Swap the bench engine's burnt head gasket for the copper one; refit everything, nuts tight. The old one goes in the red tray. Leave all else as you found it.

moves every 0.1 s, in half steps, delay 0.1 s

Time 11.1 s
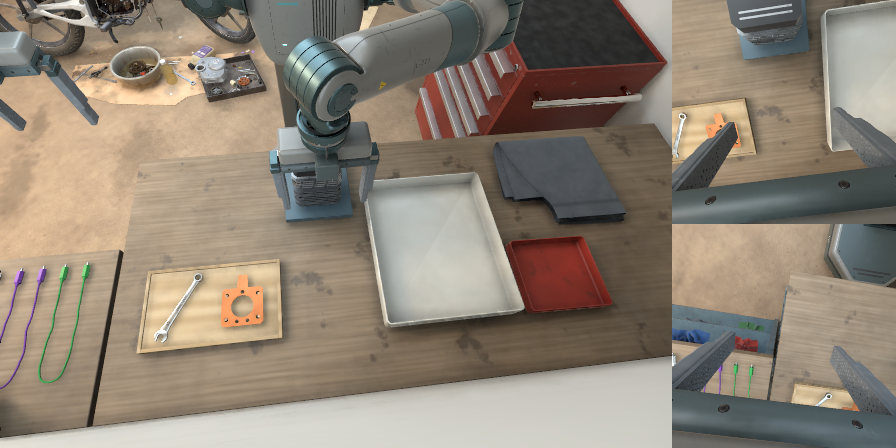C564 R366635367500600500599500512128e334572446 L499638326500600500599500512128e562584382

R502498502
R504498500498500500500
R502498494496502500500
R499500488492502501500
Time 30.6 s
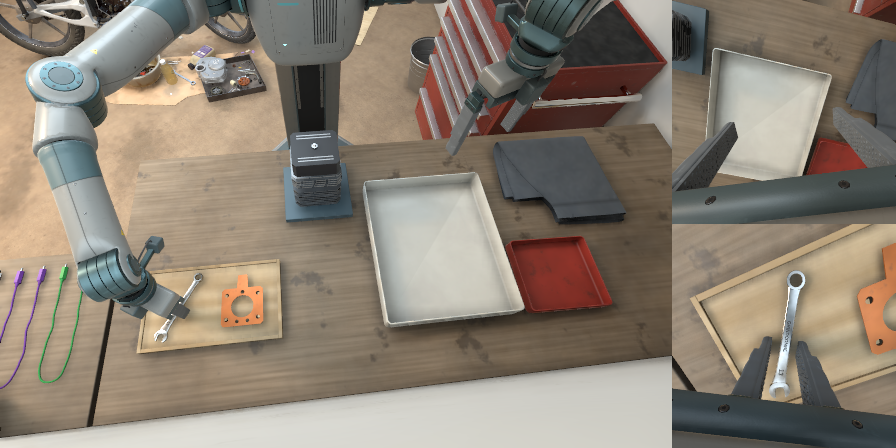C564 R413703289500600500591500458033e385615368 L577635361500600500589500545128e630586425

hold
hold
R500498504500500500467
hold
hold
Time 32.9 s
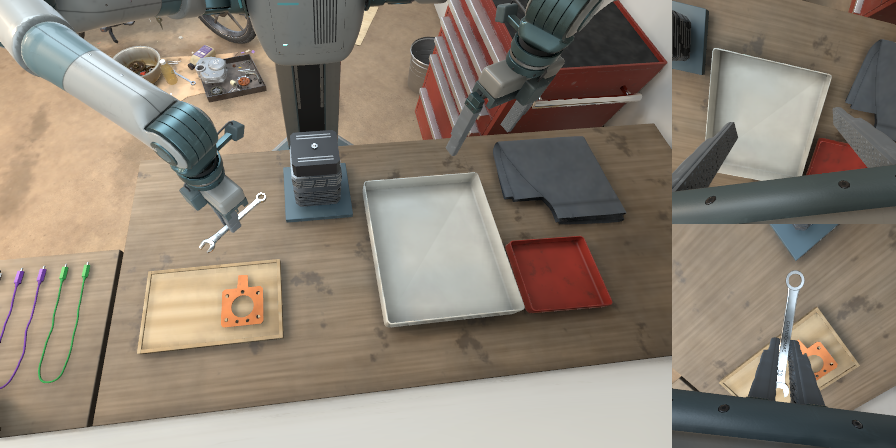C564 R453659327499600499574500433013e385580377 L577635361499600501589500545128e630586425

R617440615502522500500e573436509
R621462617502522500500e581444504
R617478613500522498500e584452502
R595492595500518498500e572464501
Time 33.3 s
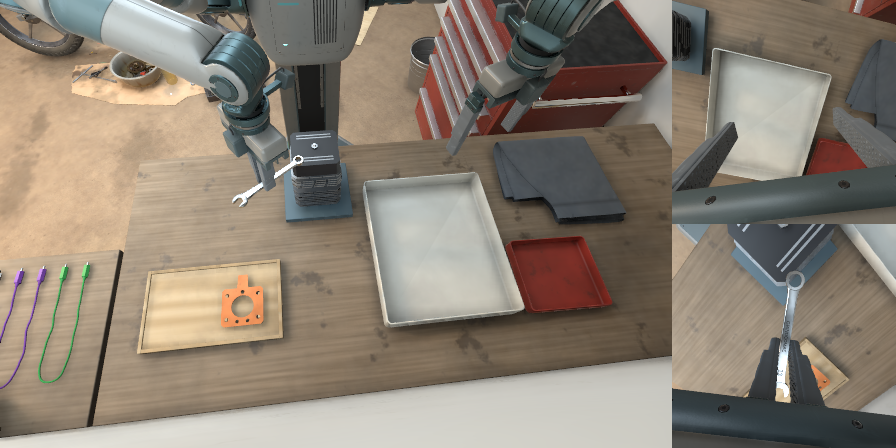C564 R469649342498600499567500425013e395568379 L577635361499600500589500545128e630586425

R567502569502512498500
R537504541
R515502519502504498500
hold
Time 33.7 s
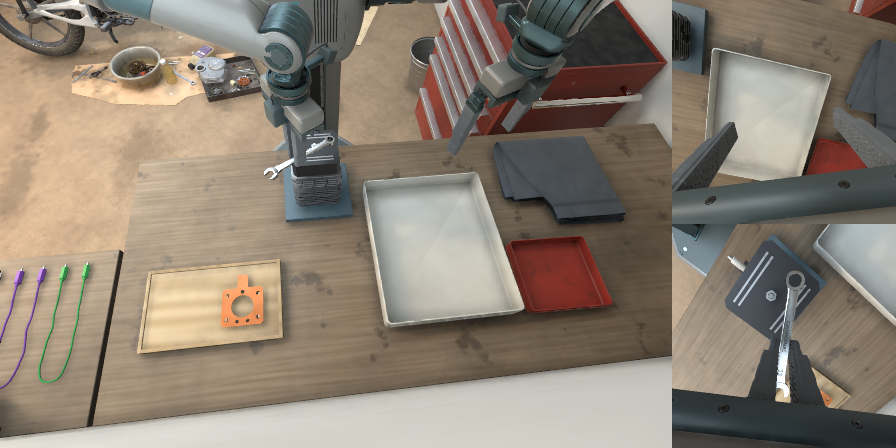C564 R485648357499600499559500419013e405563379 L577635361499600500589500545128e630586425

hold
hold
hold
hold
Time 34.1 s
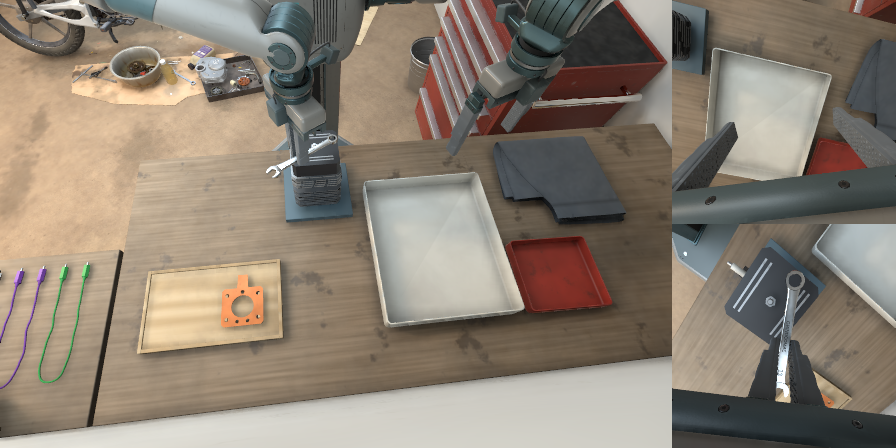C564 R486648358499600500558500419013e406563379 L577635361499600500589500545128e630586425

hold
R496498502
R494498502
hold
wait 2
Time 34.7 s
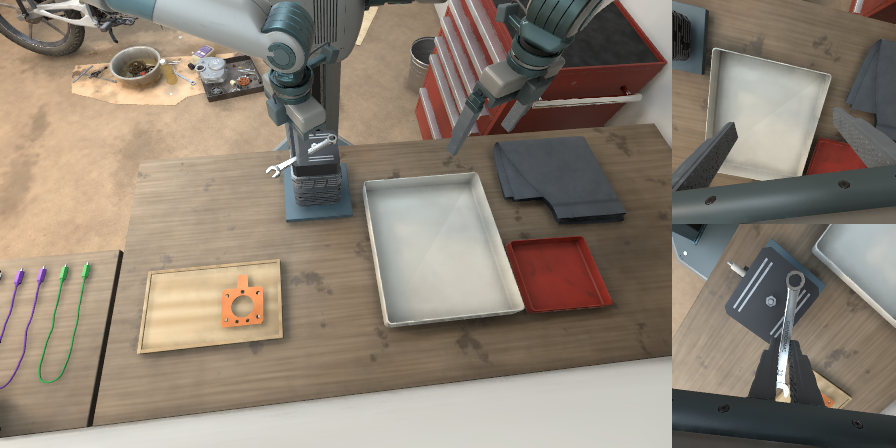C564 R486648358499600499558500419013e405563379 L577635361499600500589500545128e630586425

hold
R476498504500498500500
R454498505
R440508505500496500500
R444516506
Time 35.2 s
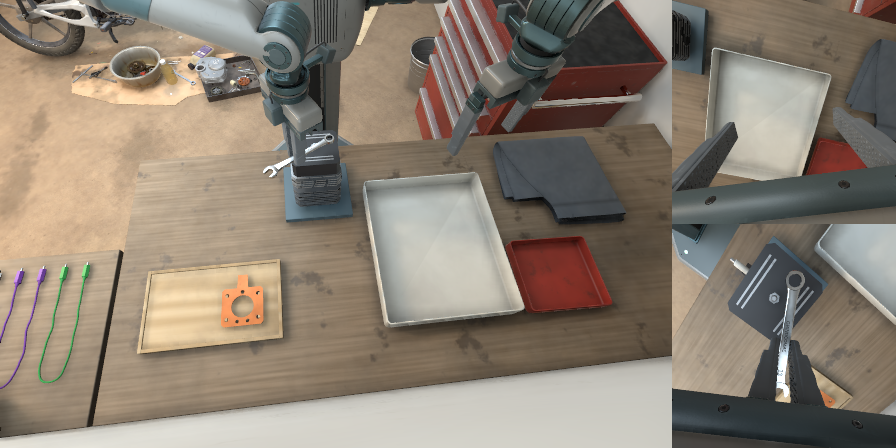C564 R483648358499600499559500419013e403563380 L577635361499600500589500545128e630586425

R462518505
hold
hold
hold
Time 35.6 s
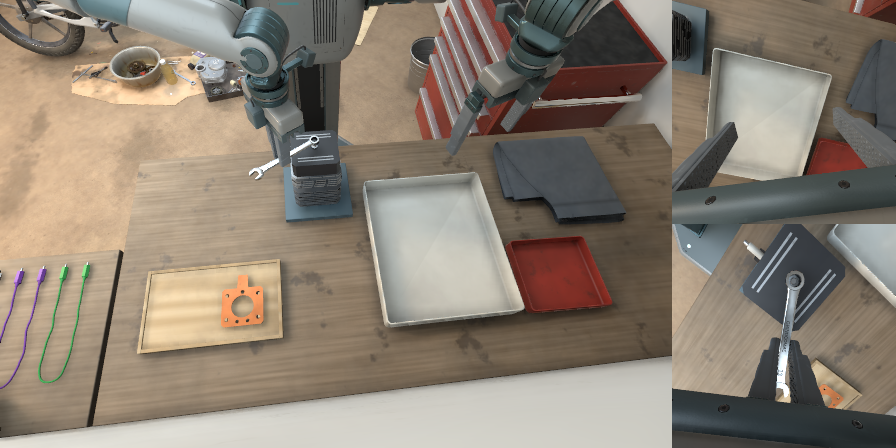C564 R476651358499600500560500420013e396565380 L577635361499600500589500545128e630586425

hold
hold
R496504502
R496510502e504502498
R498514502500502500500
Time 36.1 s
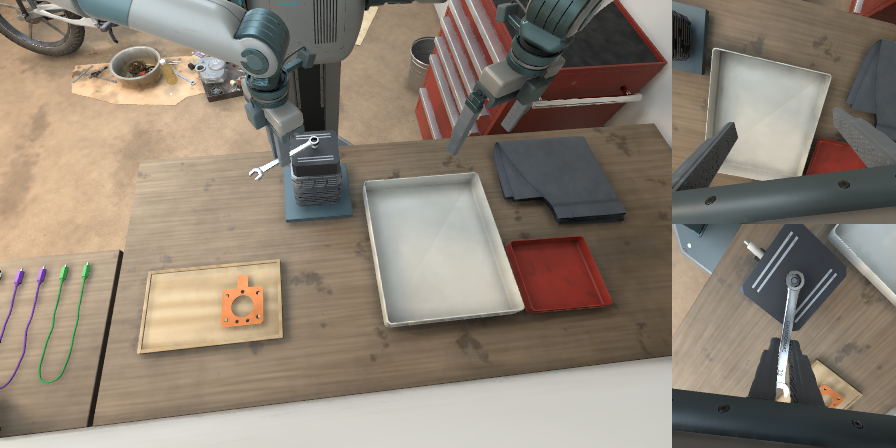C564 R476651358499600500560500420013e396565380 L577635361499600500589500545128e630586425

R498512502
hold
hold
R498500502
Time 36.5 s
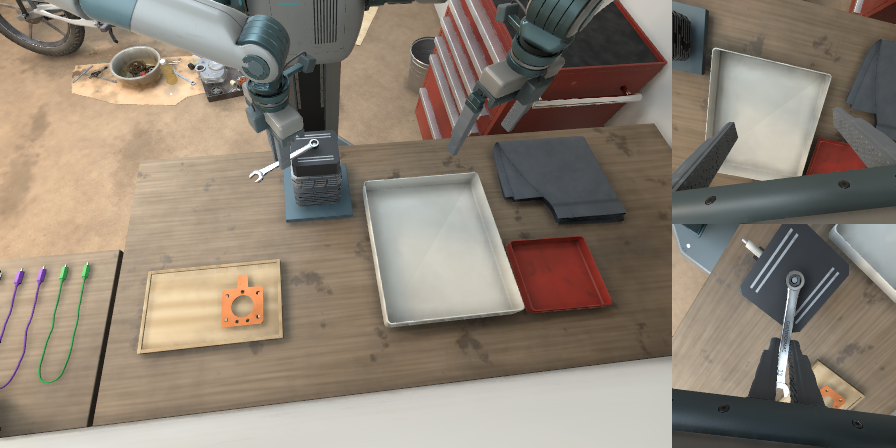C564 R476653358499600500559500419013e397565380 L577635361499600500589500545128e630586425

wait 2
R498500504
hold
R500500502500496500500
R502500500
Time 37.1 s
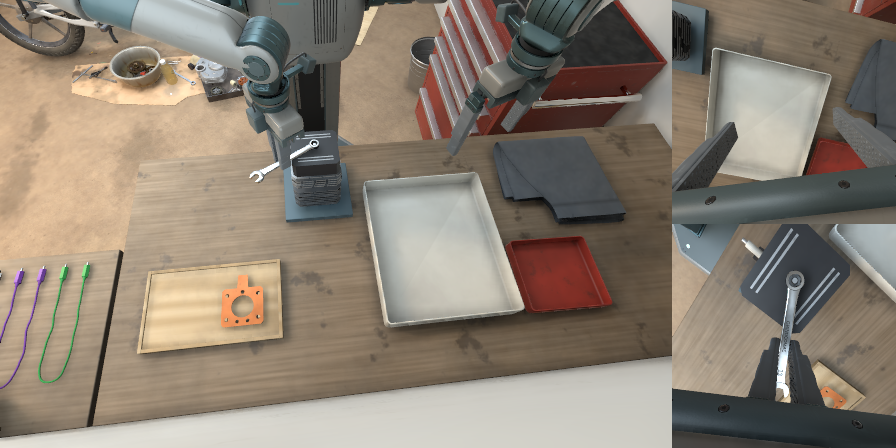C564 R476654359499600500559500419013e397565380 L577635361499600500589500545128e630586425

R500500500
R498500504500500498500
R494500506498504498500
R492500507498508500500
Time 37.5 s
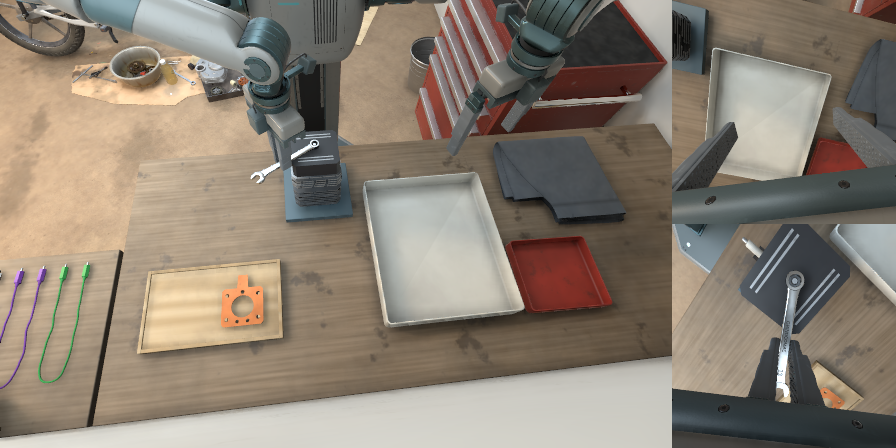C564 R476654358499600500560500420013e397566380 L577635361499600500589500545128e630586425

R494500504
R498502502500502502500
R500502500500496500500
R502502500500494500500
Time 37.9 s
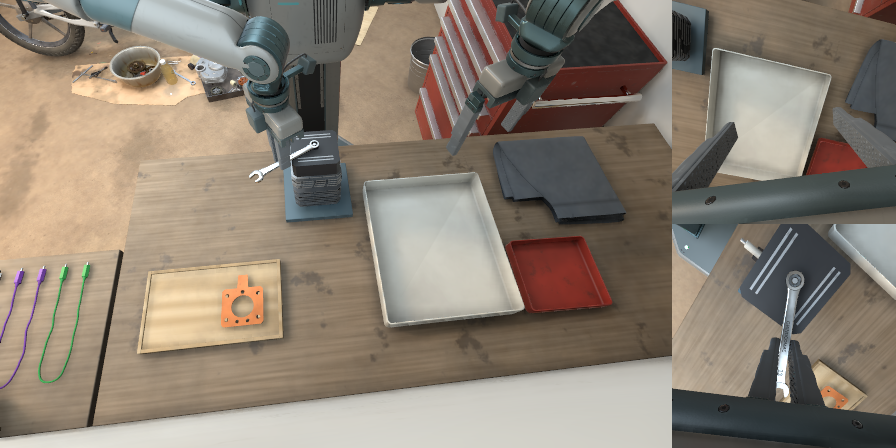C564 R476655359499600499558500418013e396565380 L577635361499600500589500545128e630586425

hold
R498500502
R496500504500500500500
R496500504
hold
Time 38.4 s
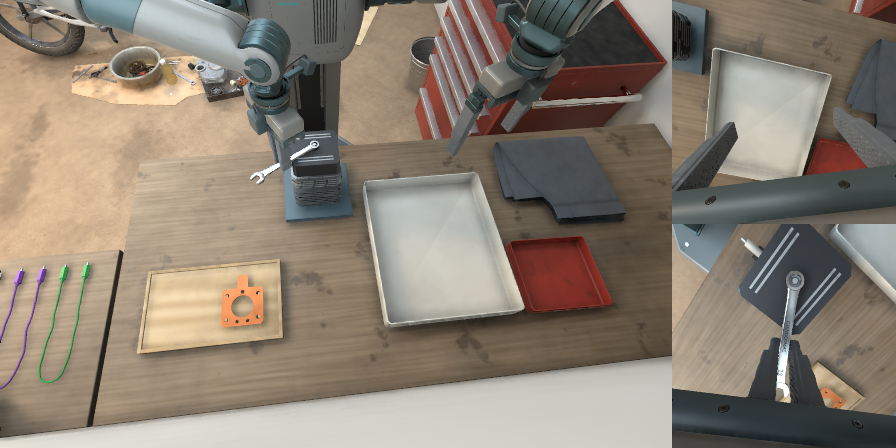C564 R476655359499600499560500420013e397566380 L577635361499600500589500545128e630586425

R498500502500500500500
hold
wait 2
R509498489500476500500
R520498478500454500500
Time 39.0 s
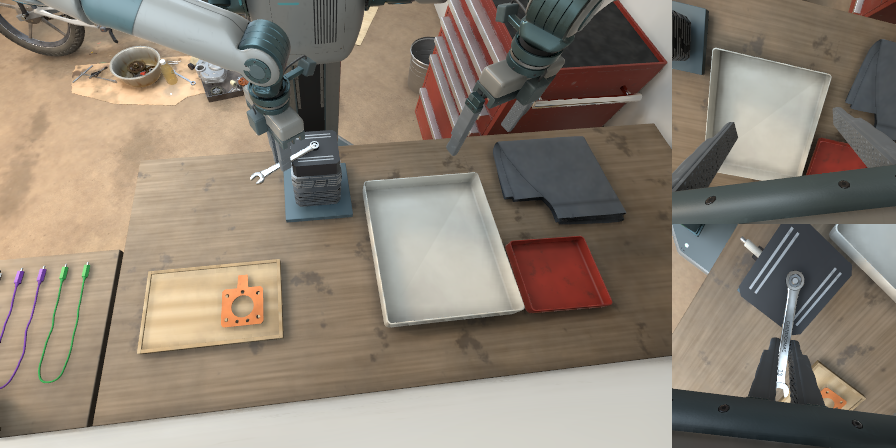C564 R476655359499600499559500419013e397566380 L577635361499600500589500545128e630586425

R532498470500434500500e530528474
R540498469500426500500
R546498470500422498500
R550498476498422498500
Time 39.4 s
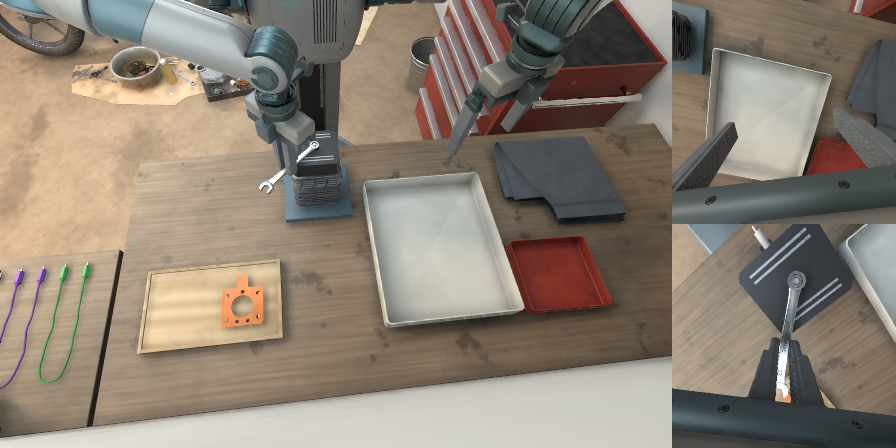C564 R480655355499600500579501439013e400570376 L577635361500600500589500545128e630586425

R553498482498424498500
R553498488498424498500e546526476
R552498494500426498500e546524478
R552498500500424498500e547524480
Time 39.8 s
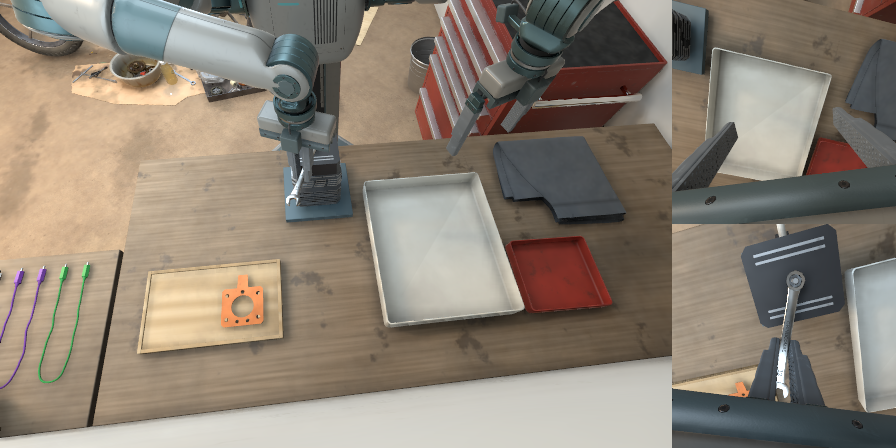C564 R488655351499600499598501478013e407574372 L577635361499600500589500545128e630586425

R553498506500424498500e547526480
R549498510500428500500e545524483
R535498509500448500500e533518487
hold
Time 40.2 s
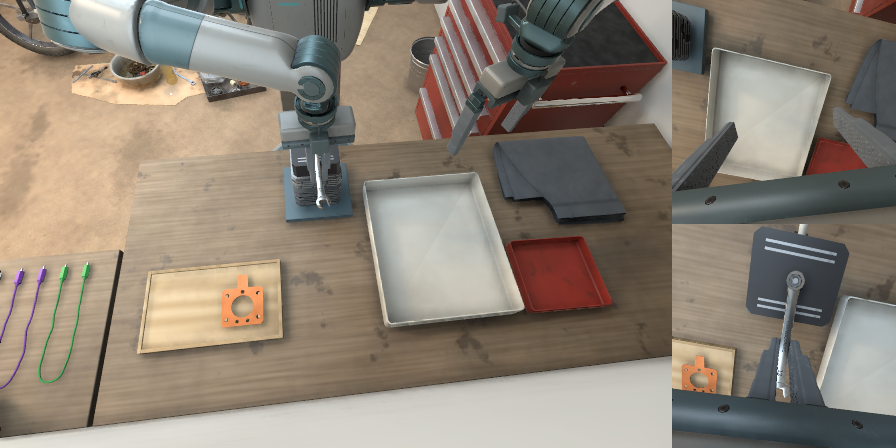C564 R497655350500600499598501520013e414577369 L577635361499600500589500545128e630586425

hold
hold
hold
hold
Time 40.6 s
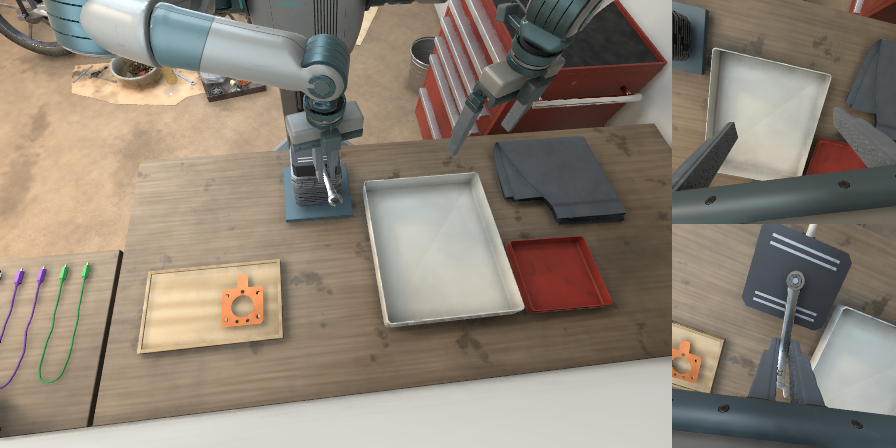C564 R499655351500600499595500531013e416578369 L577635361499600500589500545128e630586425

R494498502500506500500
R490498501500510500500
R490498501500510500500
hold
R496496502500500500500
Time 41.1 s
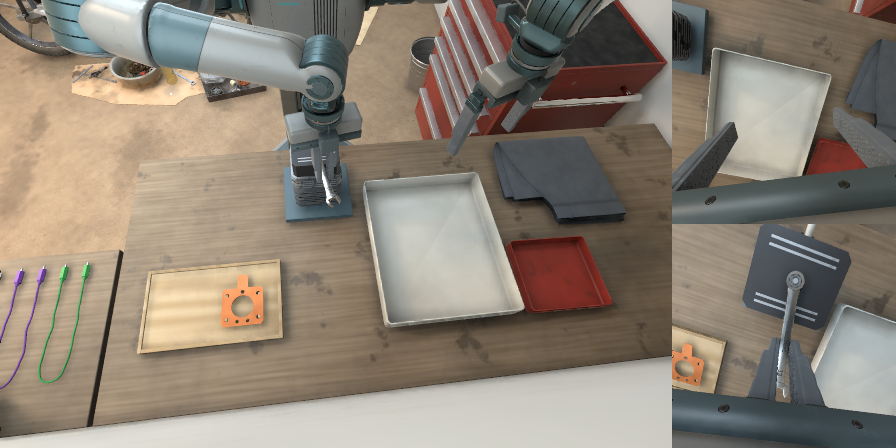C564 R499655351500600499596500528013e416578369 L577635361499600500589500545128e630586425

R498494504
R496492502500500500500
R494492500500504500500
R494492502
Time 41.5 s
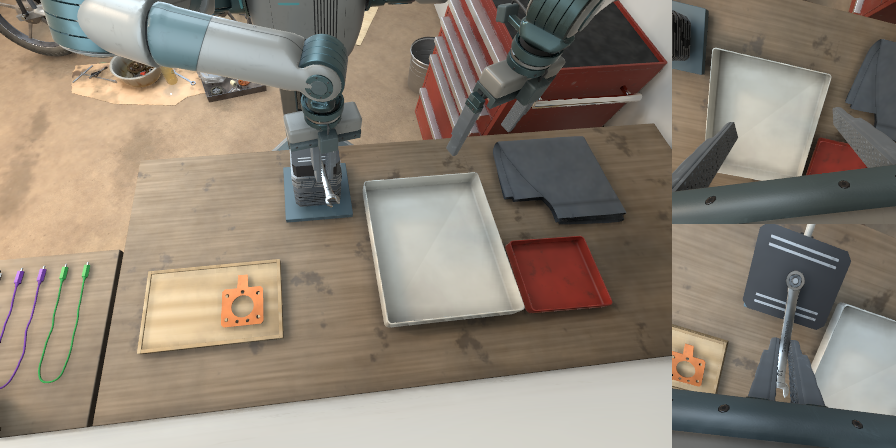C564 R498655351500600499596500527013e415578369 L577635361499600500589500545128e630586425

R498490502500500500500
R498486504
R498480504
R498476502
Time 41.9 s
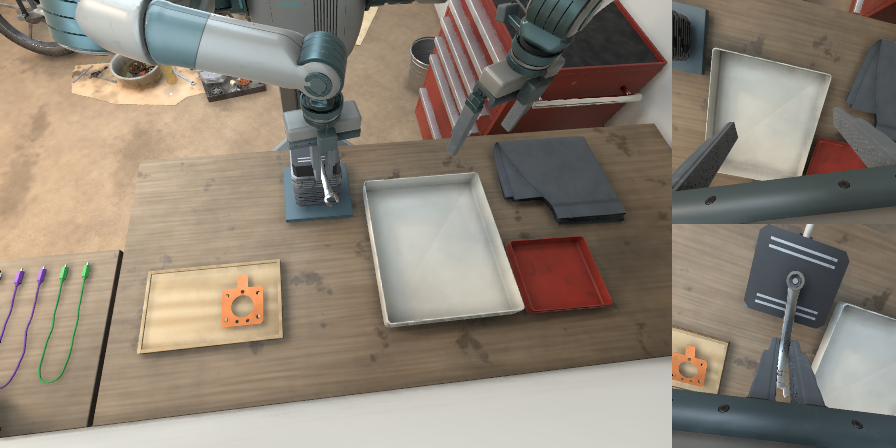C564 R498654351500600499597500526013e415578369 L577635361499600500589500545128e630586425

R494474498 L494498502
R477470486500504498500 L474500506500502498500
R456470469500510498500 L446504508500504498500
R422478446500516498500e444502508 L401510514500508498500
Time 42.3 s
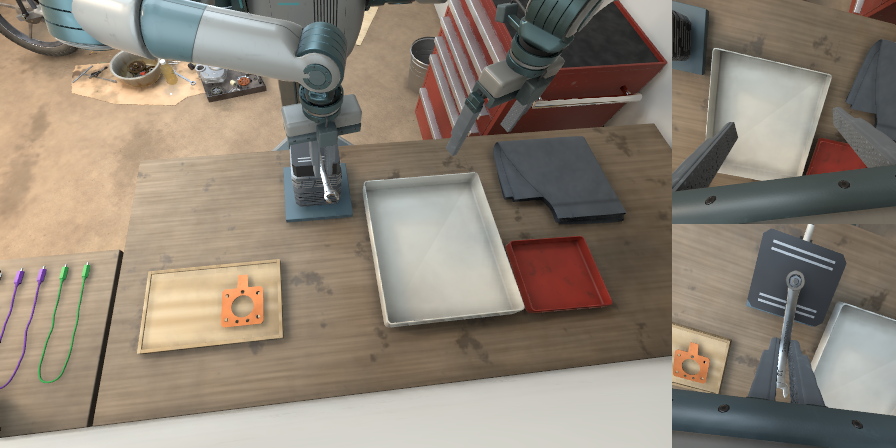C564 R498651351500600499596501527013e415576370 L577635361499600500589500545128e629586425

R392492428500522500500e430512507 L361516519498508500460
R375508415500526500500e420522508 L333522523498510500460
R369522410500528500500e420532506 L323524525500512500460
R371540412500528500500e430540501 L320524528500512500460
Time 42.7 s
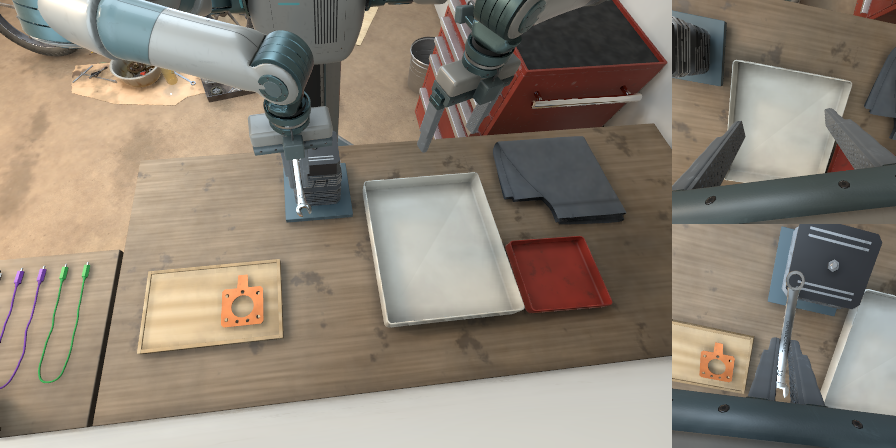C564 R483648340500600499599500516013e403577372 L558637363501600500591500541092e622583417

R375556413500528502500 L320524528500512502460
R382570419498528502500 L320522528500512502463e379478415
R384580419498528502500 L320524528500512502500e369480418
R386584420498528500500 L319522526500512502500e360482422
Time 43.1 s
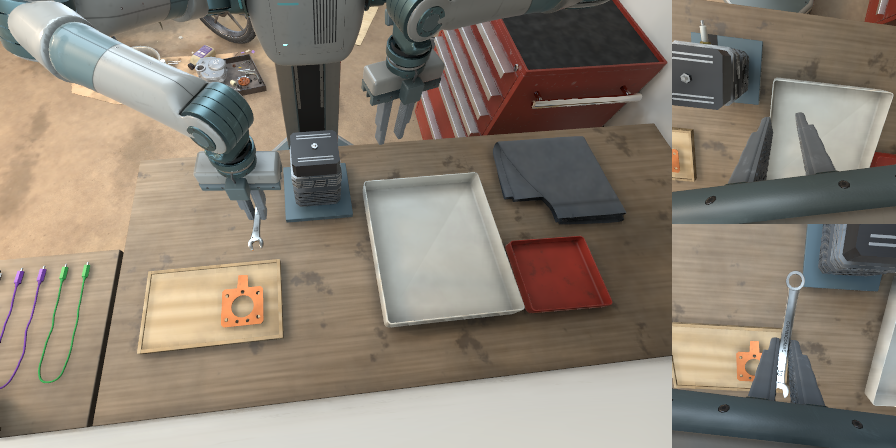C564 R463656325500600500600500500013e392584372 L529642367501600500594499535018e605578403

R384586421498528500500 L327522525500512502500e358488431
R386584420498528500500 L355518523500510502500
R388586420500528500500 L391514518
R388584420500528502500 L437508513500504502500
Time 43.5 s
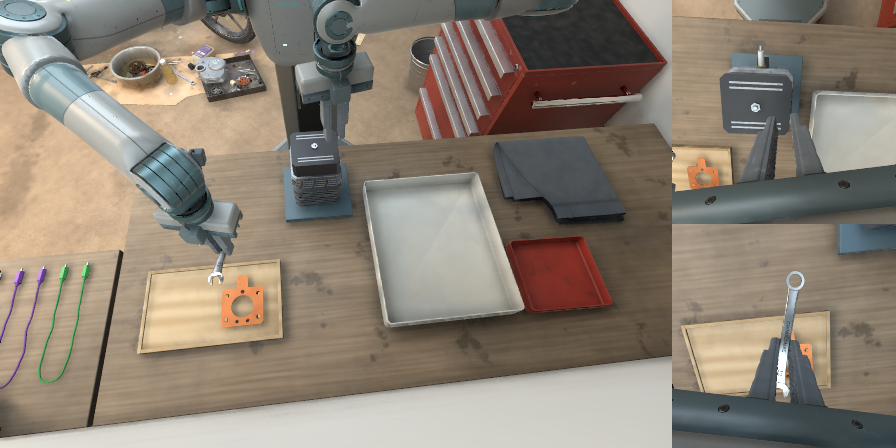C564 R444670312500600500599500484013e384594372 L501645370501600500596499529018e583575392

R390584422498528502500
R392584422498528502500
R396584426498526500500
R413582438498522500500
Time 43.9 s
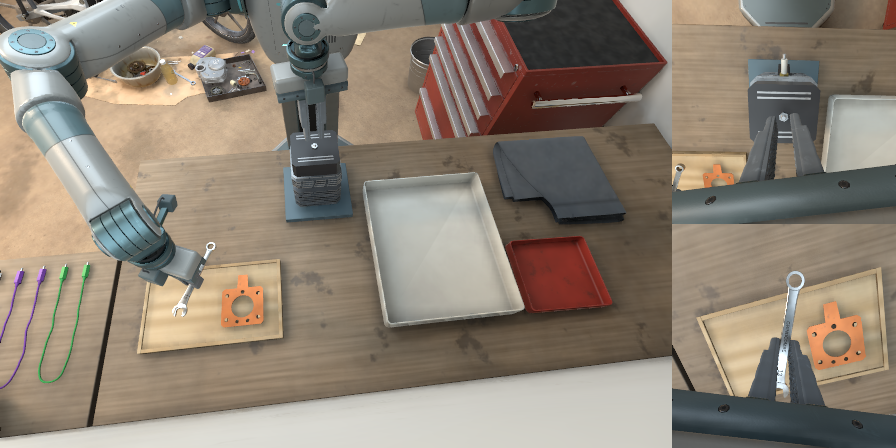C564 R426685298500600501595500469013e382604370 L493647372501600500596499527018e576575389

R434578455498516500500e525554482
R462568475e521544486
R485552489498504502500
R498536498
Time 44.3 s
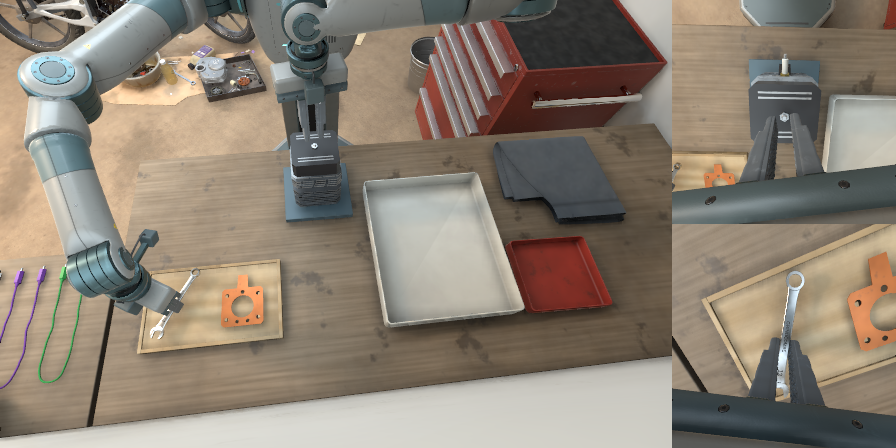C564 R413698290501600501591500459013e384613368 L493647372501600500596499527018e576575389

R502522502
hold
hold
hold
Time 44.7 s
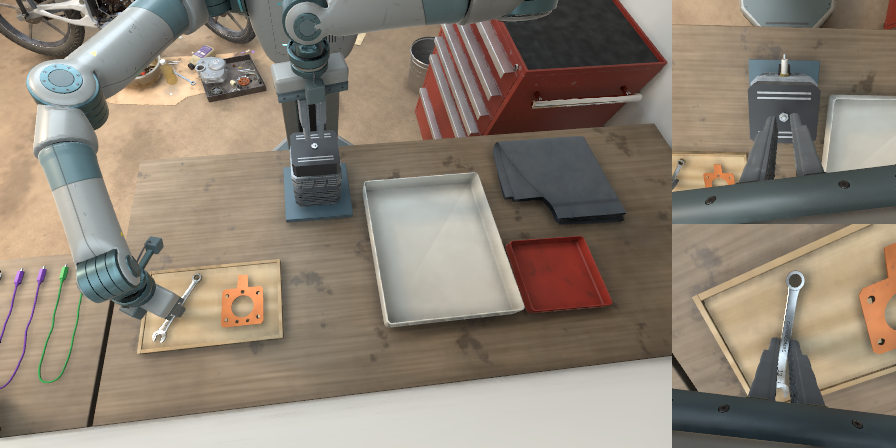C564 R413703289500600500591500459013e384616368 L493647372500600500596500527018e576575389

hold
hold
L502498502
L504498502
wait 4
R502498502500500500520 L502508500
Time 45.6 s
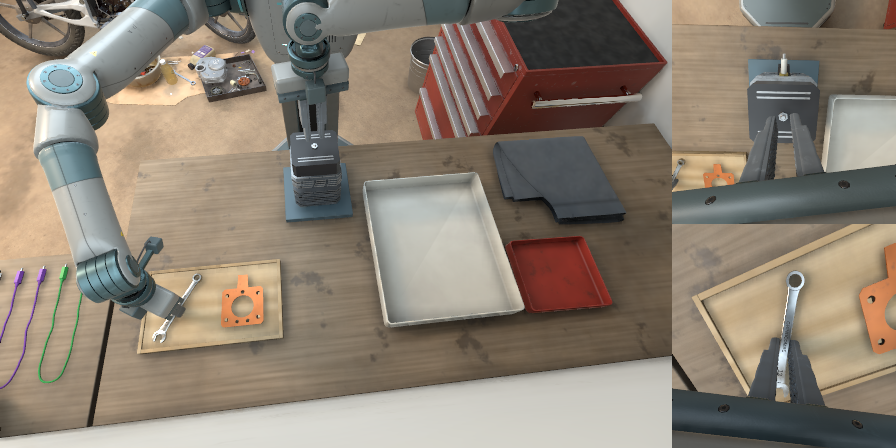C564 R413703289500600500591500459013e384616368 L493647372501600500596500527018e576575389

L502520500
R500488504 L502536500498502500500
R497476508 L500546500
R484452525 L500542500
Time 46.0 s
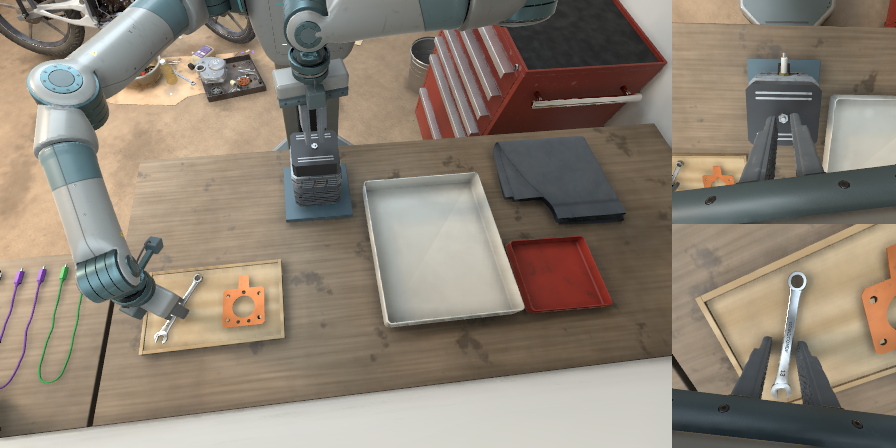C564 R413703289500600500591500459033e385616368 L493650371501600500596500527018e576577388

R467430545 L500530502
R447412568
R430406586
R423402598 L502500504
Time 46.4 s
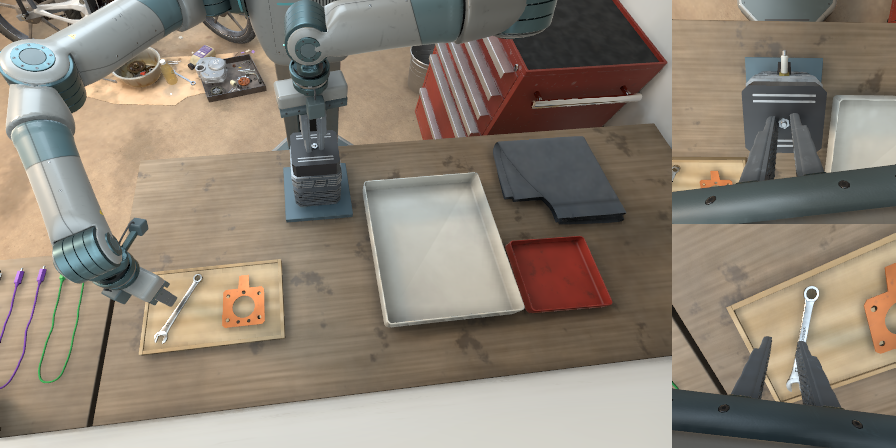C564 R409694294500600500591500459033e376610372 L493655371500600499596500526018e576580387

R420402602
R420402602e406452587
R420402602e411460593
R420402602
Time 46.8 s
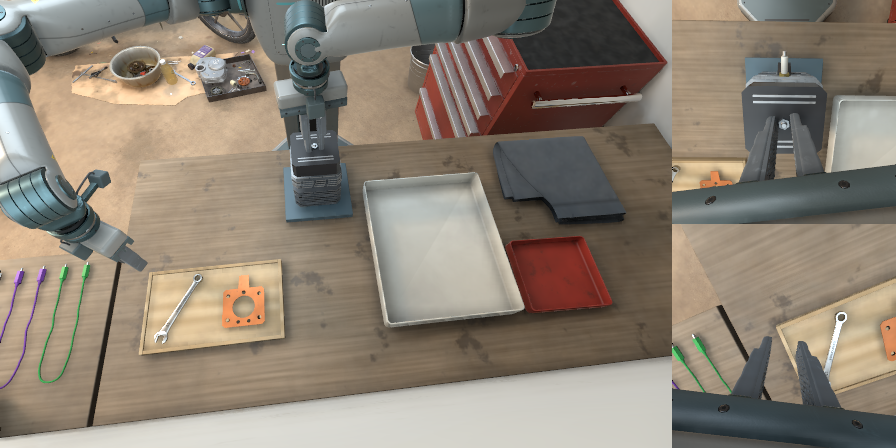C564 R396679310500600499591500459033e358601386 L493655371500600499596500526018e576580387

R418402603
R420404602
R423408596
R438424581
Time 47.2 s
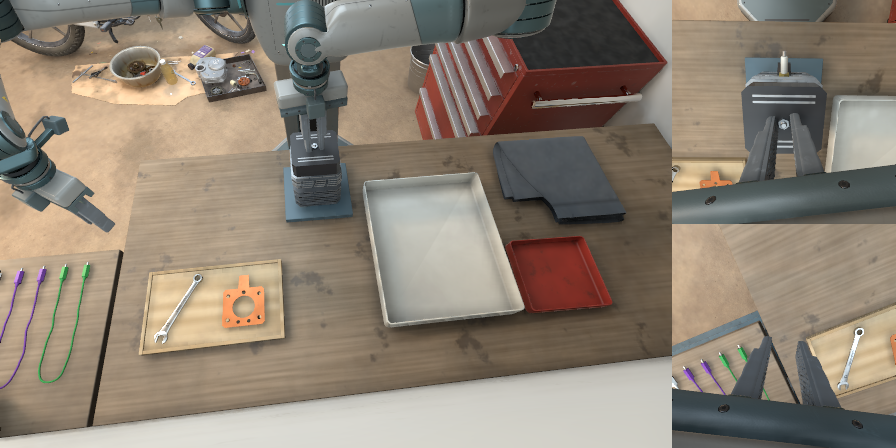C564 R381662328500600499591499459033e344597403 L493655371500600499596500526018e576580387

R454442560
R475464536
hold
hold
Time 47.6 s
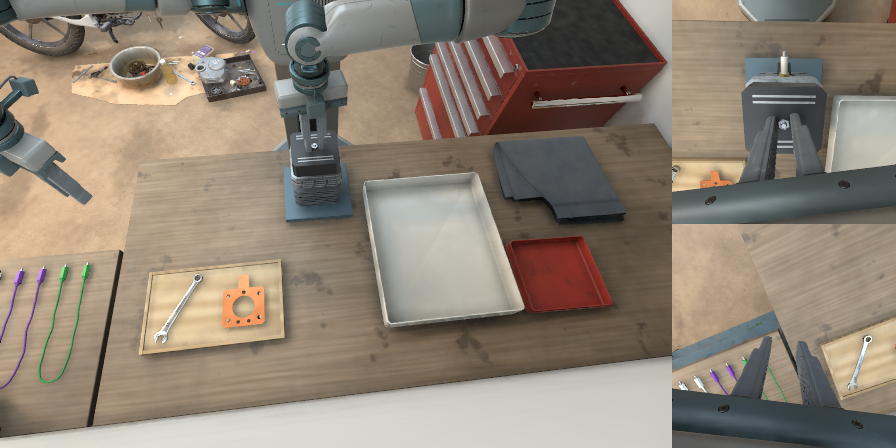C564 R373653337500600499591499459033e336598413 L493655371500600499596500526018e576580387

hold
hold
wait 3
R506496504
hold
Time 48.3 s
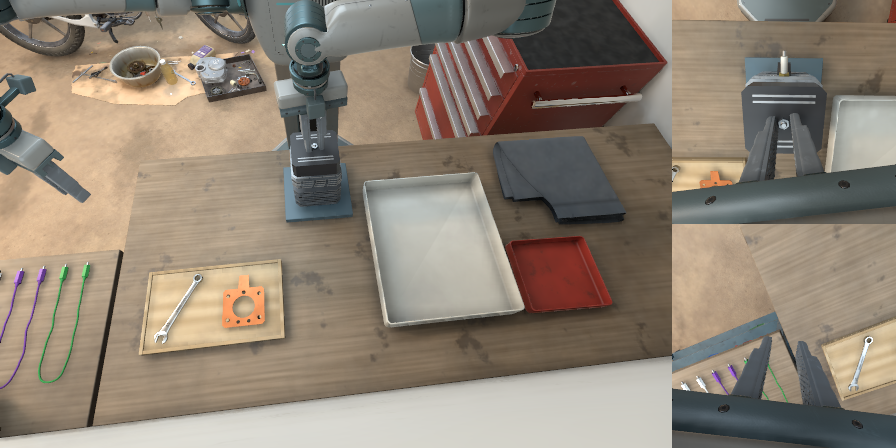C564 R373653337500600500591500459033e336597413 L493655371501600499596500526018e576580387

hold
hold
hold
R502498502 L502498502500500502482
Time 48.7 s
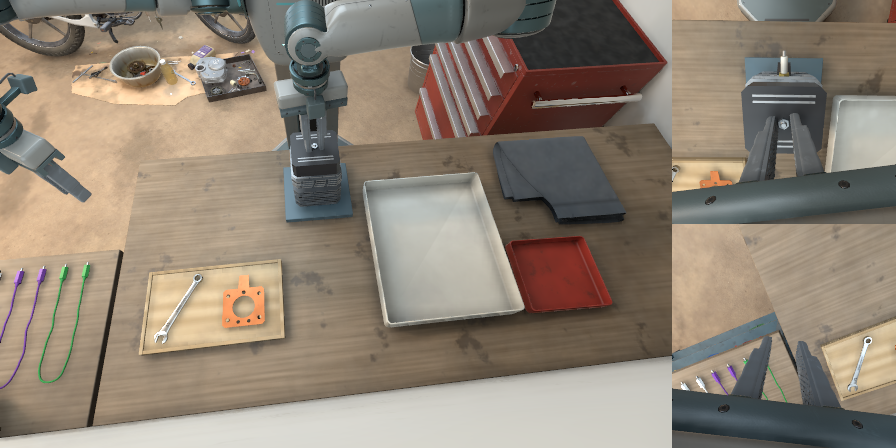C564 R373652337500600500591500459033e336597413 L493655371501600499596500526018e576580387

hold
hold
L502498502500500500500
L502498502500496500500
L502498502500474500500e494490502
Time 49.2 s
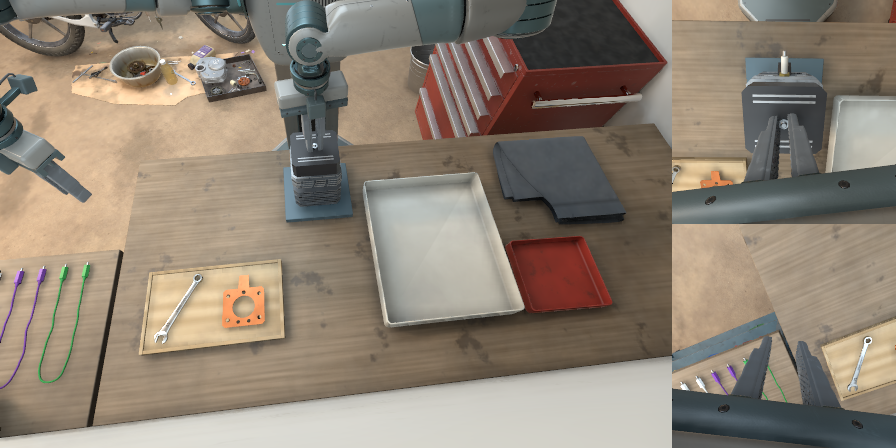C564 R373653337500600500591500459033e336597413 L493655371500600499596500526012e577581387

L502498502500446500500
L502498502500422500500
L502498502500414500500e491472511
L502500502500434500500
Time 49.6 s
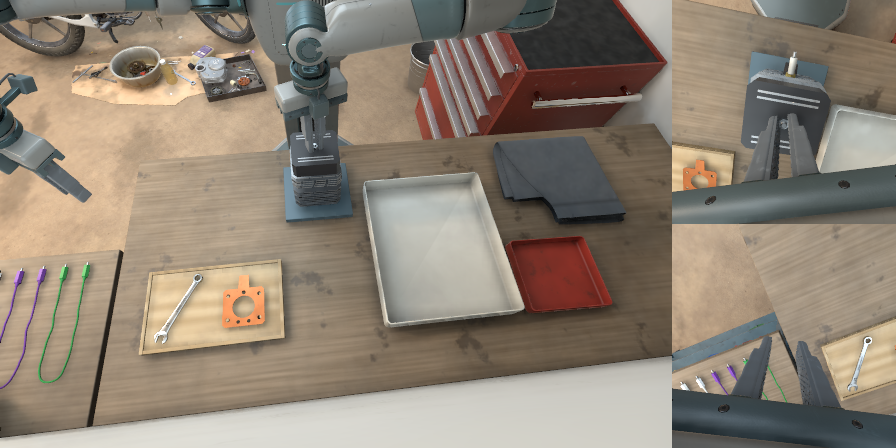C564 R373652337500600500591500459033e336597413 L493655371500600500588500548012e576578388

hold
hold
hold
hold
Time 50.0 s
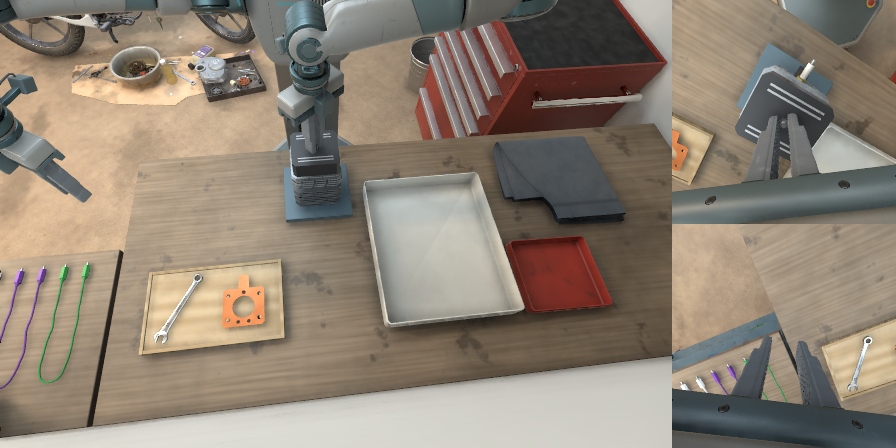C564 R373653337500600500591500459033e337597413 L493655371500600500571500571012e575575389

hold
L502498502500466500500
L502498502500434500500
L502498502500408500500e489468513
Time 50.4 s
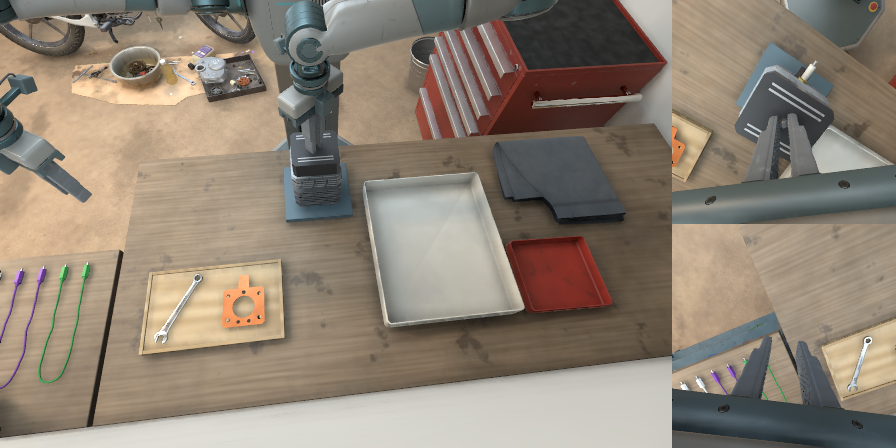C564 R373653337500600500591500459033e337597413 L493655371500600500564500576012e575575389

L502498502498398500500
L502498502498396502500
L502498502498400502500
L502498502498428500500
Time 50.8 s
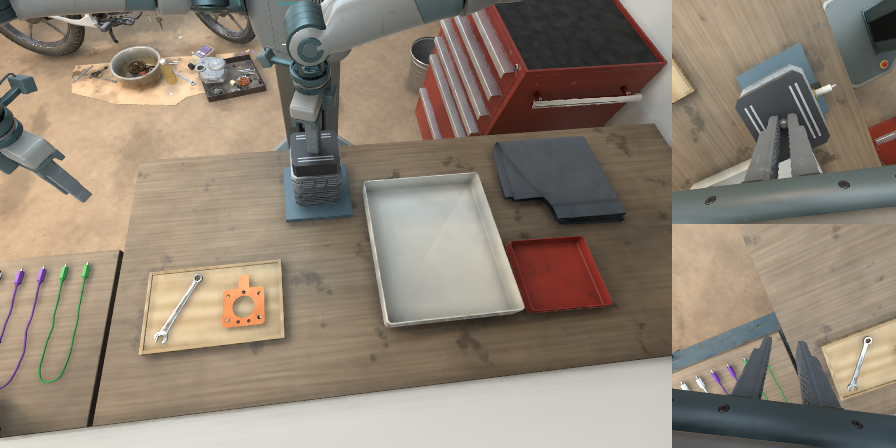C564 R373652337500600500591500459033e337597413 L493655371500600500514500599012e573569392

L502498502500468500510
L502498502500530500506e500510494
L502498502500586500500
L502500502500626500500
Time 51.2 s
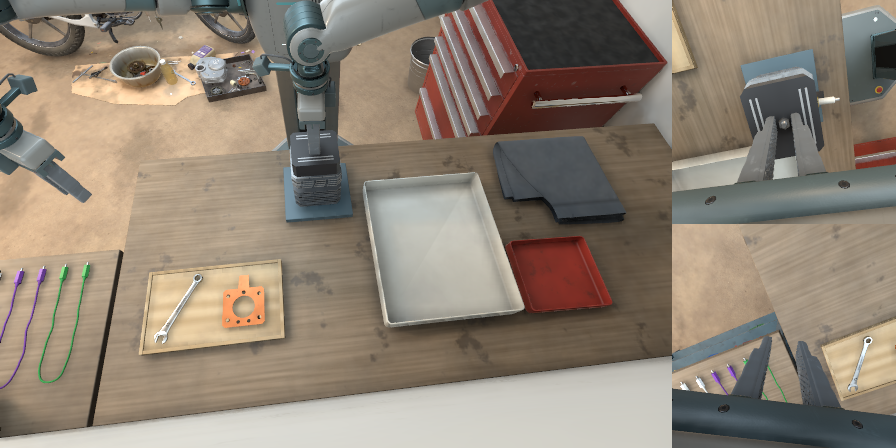C564 R373653337500600500591500459033e336597413 L493655371500600500496500600020e573567393

L502500502500644500500e514554475
L502500502500648500500
L502498502500648500500
L500498502500650500500e506550477
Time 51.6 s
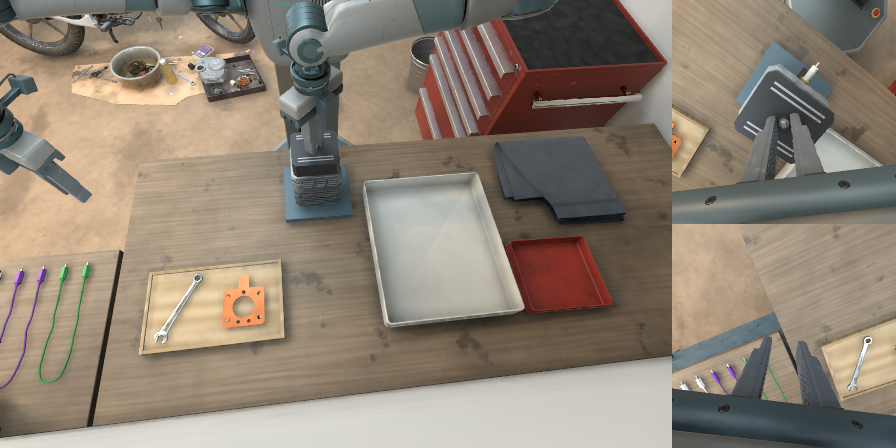C564 R373653337500600500591500459033e336597413 L493655371500600500572500570018e575574389

L502498504500650500500
L502498502498650498500
L502498504498642498500e503544482
L502498502500602500500
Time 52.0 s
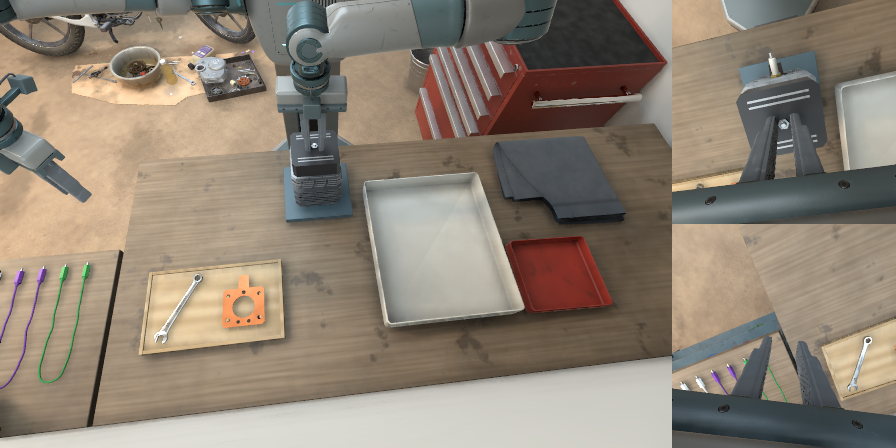C564 R373652337500600500591500459033e336597413 L493655371500600499600500493018e577582386

L502500504500550500482
L502500502500476500500
L500498502500416500500e493474509
L502498502500374500500
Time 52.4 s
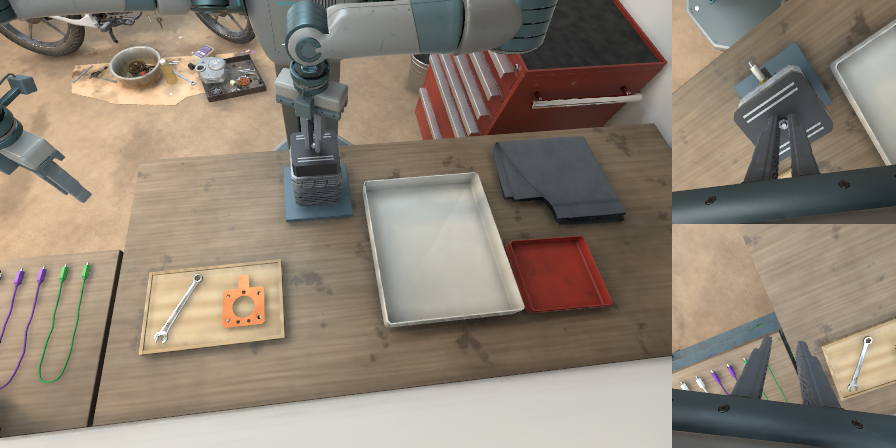C564 R373653337500600500591500459033e336597413 L493655371500600500596500471012e577586385

L502498502500358500500
L502498502500352500500e489454517
L502498502500350500500
L502498502500350500500
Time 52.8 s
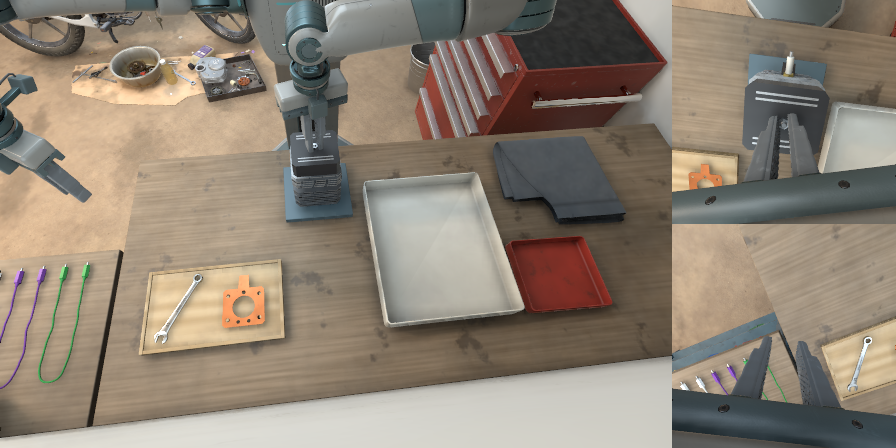C564 R373652337500600500591500459033e336597413 L493655371500600500589500547012e576579387

L502498502498350500500e484450521
L502498502498350500500
L502498502498358502500e482448525
L502498502498396502500
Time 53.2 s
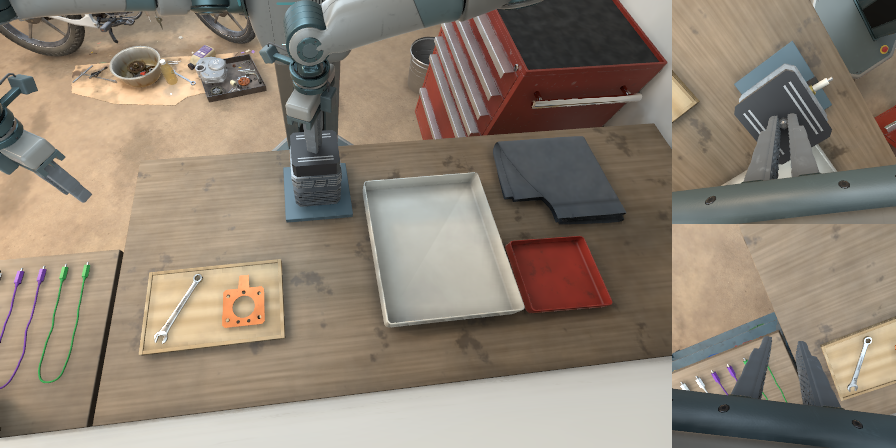C564 R373653337500600500591500459033e337597413 L493655371500600500524500597012e574571391

hold
hold
L502498502500494500500
hold
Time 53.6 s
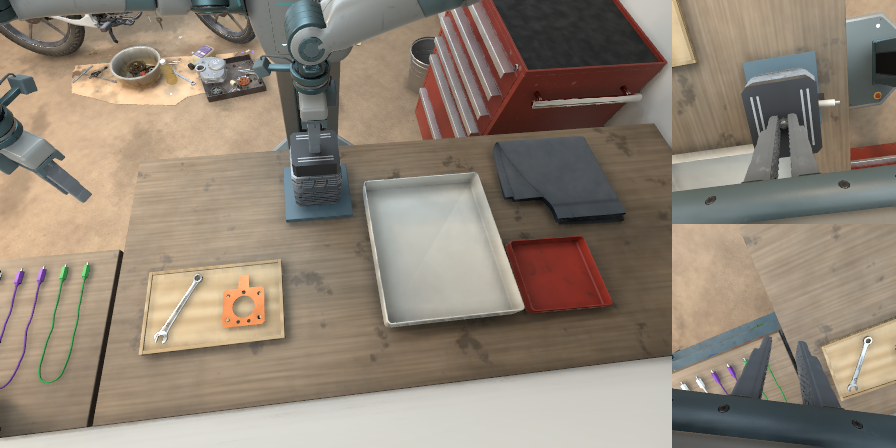C564 R373653337500600500591500459033e337597413 L493655371500600500490500600012e573566393

hold
hold
L502498502500546500510
L502498502500592500506e509536481
L502500502500630500500
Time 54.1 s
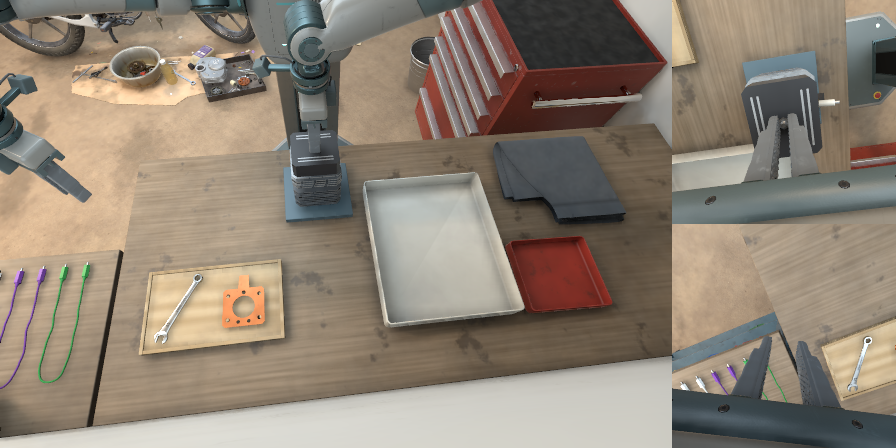C564 R373652337500600500591500459033e337597413 L493655371500600500494500600014e573567393

L502500502500644500500
L502500502500648498500e510554473
L502498502500650498500
L500498502500650498500
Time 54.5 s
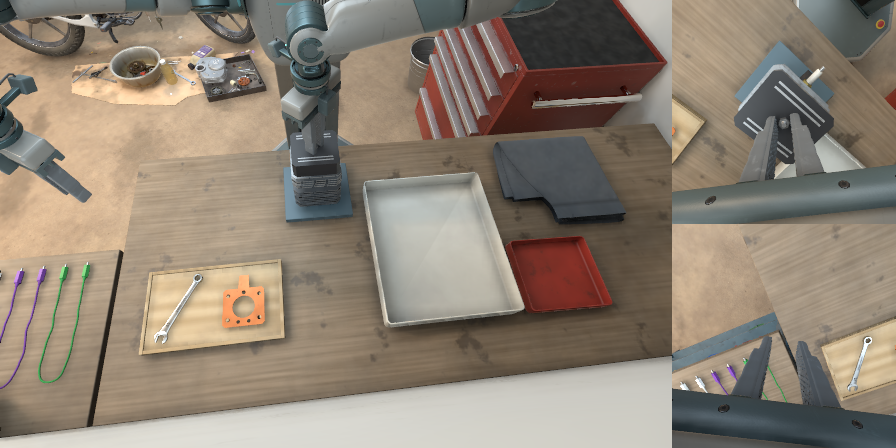C564 R373652337500600500591500459033e337597413 L493655371500600500564500577018e575575389

L500498504500650500500e506550479
L502500504500650500500
L502500504500642500500
L502498502500602500500
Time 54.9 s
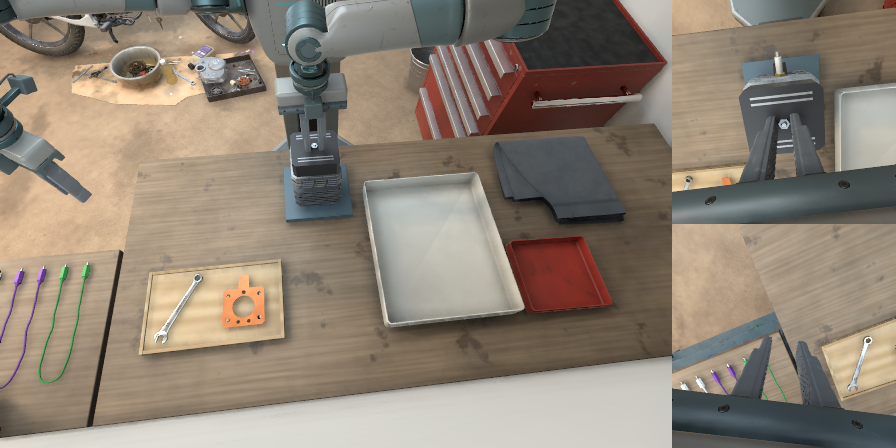C564 R373653337500600500591500459033e336597413 L493655371500600500600500504018e577583386

L502498502500550500482
L502498502500476500500e496490502
L502498502500416500500
L502498502500374500500
